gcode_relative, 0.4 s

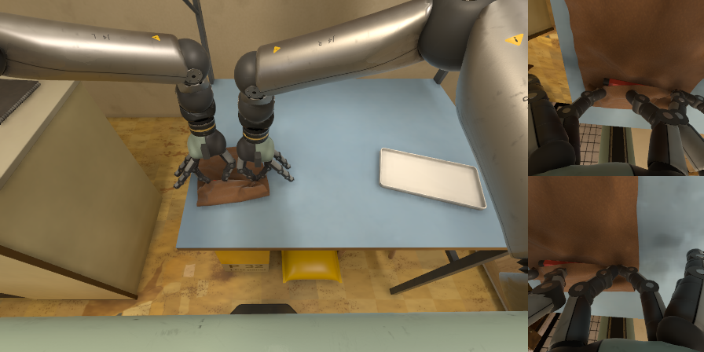R 506 22 29, -9 4 -100, 12 -99 -5, 0, tips 0 -5 145, 23 97 133, 0 6 148, -23 97 134. L 499 129 37, -25 -5 -97, 13 -99 2, 29, tips 0 24 145, 23 -103 129, 0 -22 146, -23 -99 133. Base. Camera 128 0 574, 57 -1 -82, -1 -100 0

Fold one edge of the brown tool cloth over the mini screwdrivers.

T1 M100 (index) 0.0 -8.0 4.8
T1 M100 (ring) 0.0 -5.8 4.9
T2 G91 G1 X-0.8 Y-0.1 Z-2.7 A0.0 B0.0 C0.0 S29.0
